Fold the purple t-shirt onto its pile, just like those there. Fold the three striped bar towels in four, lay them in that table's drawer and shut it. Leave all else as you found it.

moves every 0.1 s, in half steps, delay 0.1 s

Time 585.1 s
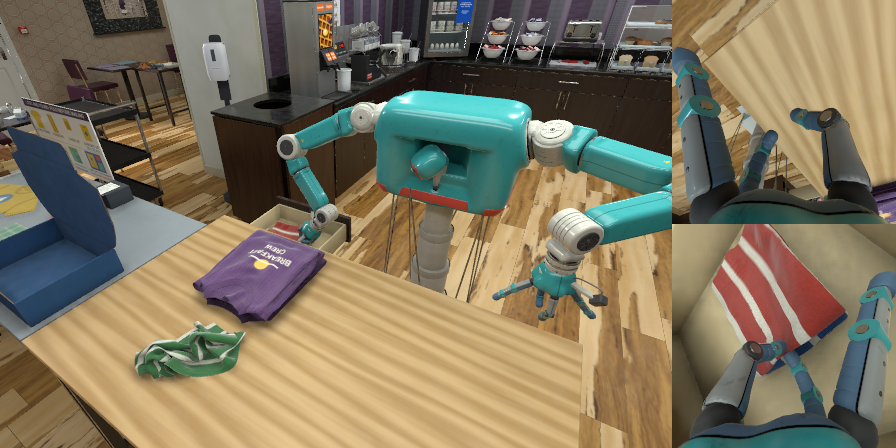C533 R459724555447578533567562460001t500495622i595500609m500509623r404500608e456625569 L612654385501600500471501404024t500519623i595500610m500481623r404500608e681590405

R502496500498500496500t500481500m500514500
R504496500496500494500t500482500m500515500
R504496500494500494500t500494500m500507501
R504496500492500492500t500501501
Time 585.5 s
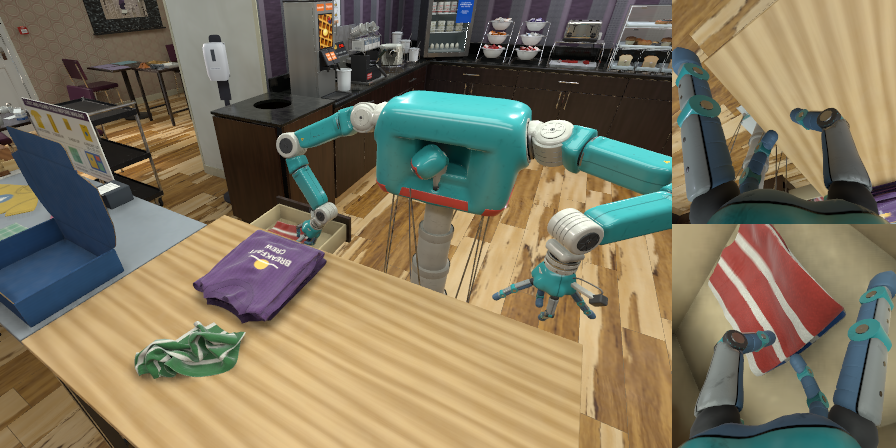C533 R459724555450581530570558458031t500477623i595500609m500521623r404500608e455623570 L612654385501600500471501404024t500519623i595500610m500481623r404500608e681590405

R504494502494500492500m500499501
R504494502494500492500t500502500
R504496500494500492500m500499500
hold
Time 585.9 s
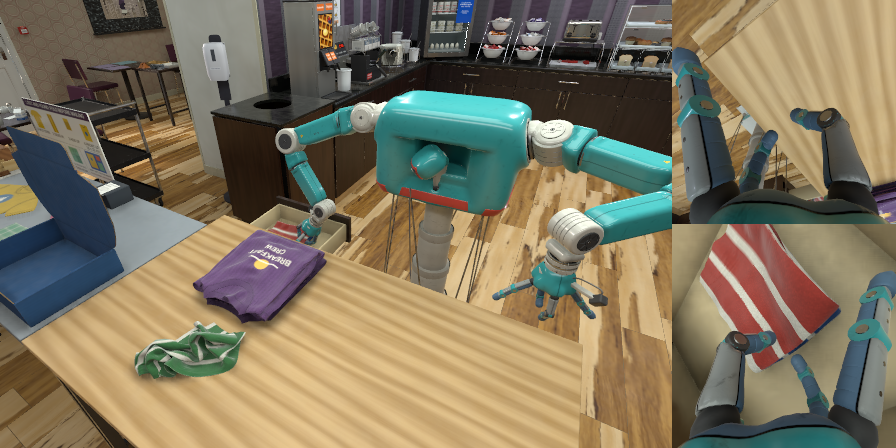C533 R460724554455585526573552456027t500480623i595500609m500520624r404500608e454620572 L612654385500600500471501404024t500519623i595500610m500481623r404500608e681590405

R502496502498500496500
hold
hold
hold
